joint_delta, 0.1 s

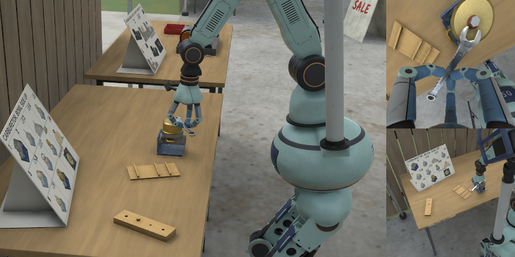R joints -12 14 127 -3 29 168, 362 80 127, 3 1 -100, -90 -43 -4, 7, tips 0 -19 133, 6 5 133, -7 5 132. Torso joints 276. Base. Camera 198 1832 852, 7 -92 -38, -99 -9 4

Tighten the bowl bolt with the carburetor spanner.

R495485499501517504493t500505497i496496497m504497497 B500500500
